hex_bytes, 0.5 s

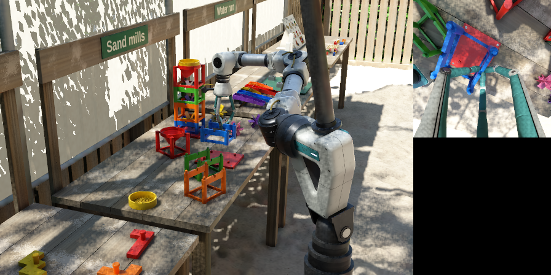R 70 755 2225, 0 100 0, 41 0 91, 2, tips 0 -11 198, 4 4 197, -4 4 197. Base. Camera 903, 0 34 94, 100 0 0

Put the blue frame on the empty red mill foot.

7F582DA038038007DEC1B8008057F380C7FD8007FF7F17FF800800800
